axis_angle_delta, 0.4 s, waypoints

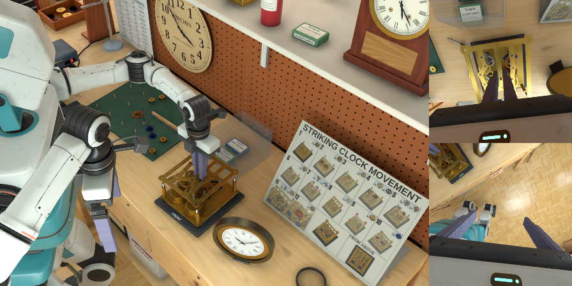R 302 -265 412, 0 0 -100, 0 -100 0, 128. L 502 95 130, 0 0 -100, 66 -76 0, 12. Base. Camera 465 -866 1199, 6 71 -70, 100 -10 -1

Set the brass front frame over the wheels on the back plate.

right position: 0.0 0.0 0.0
left position: 0.0 0.0 -0.4; gripper: 0.0
base: 0.0 0.0 0.0
